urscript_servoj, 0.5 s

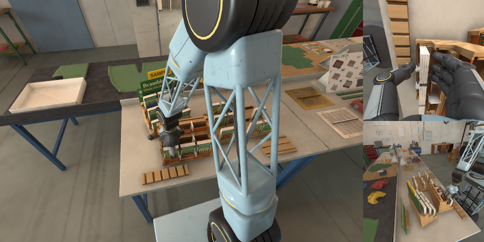R joints -10 18 4 137 -6 21 24, 496 96 131, 7 -1 -100, 99 -8 7, 38, tips 0 -32 176, 30 29 178, 0 29 178, -30 30 178. Torso joints 507. Base. Camera 17 181 858, 66 -19 -73, -28 -96 0
servoj([-0.1726, 0.3174, 0.0627, 2.3944, -0.1124, 0.3678, 0.4186])
rq_move(192)
set_thumb([0.000, -0.032, 0.176])
set_index([0.030, 0.029, 0.178])
set_middle([0.000, 0.029, 0.178])
set_ring([-0.030, 0.030, 0.178])
set_torso([0.507])
set_base([0.000, 0.000, 0.0000])

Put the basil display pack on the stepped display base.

servoj([-0.1377, 0.2435, 0.0777, 2.3866, -0.0881, 0.4486, 0.3741])
rq_move(188)
set_thumb([0.000, -0.033, 0.176])
set_index([0.030, 0.031, 0.178])
set_middle([0.000, 0.030, 0.178])
set_ring([-0.030, 0.031, 0.178])
